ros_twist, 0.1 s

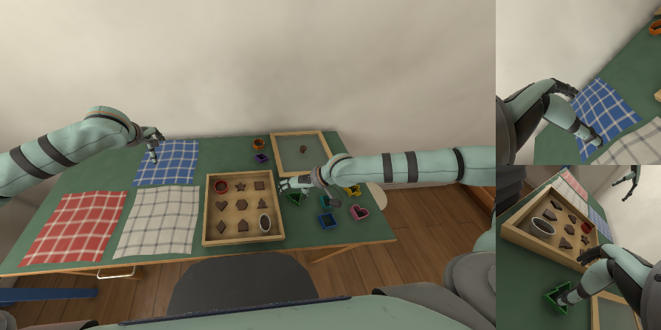R 363 -194 872, 0 0 -100, 38 92 0, 72, tips 13 -3 105, 18 81 105, 4 81 105. L 501 251 998, 0 0 -100, -100 0 0, 81, tips 13 10 103, 18 -89 104, 3 -90 105. Base. Head -5 50. Camera 104 -7 1423, 59 -6 -81, -9 -100 1

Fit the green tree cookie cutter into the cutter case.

right_twist: {linear: {x: 0.032, y: -0.049, z: -0.084}, angular: {x: 0.00, y: 0.01, z: -0.09}}
right_gripper: {position: 0.072}
right_thumb: {thumb_x: 0.000, thumb_y: 0.000, thumb_z: 0.000}
right_index: {index_x: 0.000, index_y: 0.000, index_z: 0.000}
right_middle: {middle_x: 0.000, middle_y: 0.000, middle_z: 0.000}
left_twist: {linear: {x: 0.000, y: 0.000, z: 0.000}, angular: {x: 0.00, y: 0.00, z: 0.00}}
left_gripper: {position: 0.081}
left_thumb: {thumb_x: 0.000, thumb_y: 0.000, thumb_z: 0.000}
left_index: {index_x: 0.000, index_y: 0.000, index_z: 0.000}
left_middle: {middle_x: 0.000, middle_y: 0.000, middle_z: 0.000}
cmd_vel: {linear: {x: 0.000, y: 0.000}, angular: {z: 0.00}}
head: {pan: 0.00, tilt: 0.00}
